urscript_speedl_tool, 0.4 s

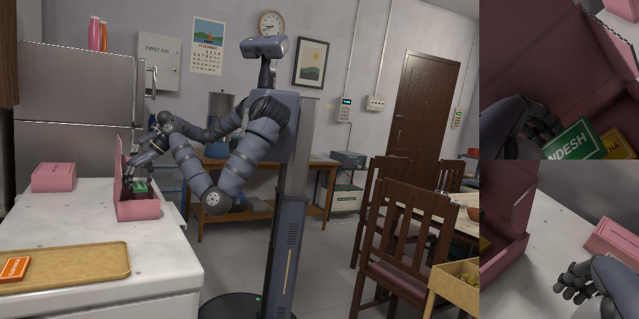R -380 302 1310, 15 97 -20, -82 1 -58, 49, tips 15 15 124, 21 79 126, 3 79 126, -13 79 122, -27 81 109. L -328 328 1051, 0 100 0, 90 0 43, 45, tips 15 -16 124, 21 -76 125, 4 -76 125, -12 -75 122, -28 -72 109. Base. Camera 1281, 2 19 98, 99 -10 0

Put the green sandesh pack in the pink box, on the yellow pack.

speedl(in_tool([0.000, 0.000, 0.000, 0.00, 0.00, 0.00]), a=5) # right
rq_move(125) # right
set_thumb([0.000, 0.000, 0.000]) # right
set_index([0.000, 0.000, 0.000]) # right
set_middle([0.000, 0.000, 0.000]) # right
set_ring([0.000, 0.000, 0.000]) # right
set_little([0.000, 0.000, 0.000]) # right
speedl(in_tool([0.032, -0.002, 0.129, 0.00, 0.00, 0.00]), a=5) # left
rq_move(175) # left
set_thumb([0.000, 0.000, 0.000]) # left
set_index([0.000, 0.000, 0.000]) # left
set_middle([0.000, 0.000, 0.000]) # left
set_ring([0.000, 0.000, 0.000]) # left
set_little([0.000, 0.000, 0.000]) # left
set_base([0.000, 0.000, 0.000])
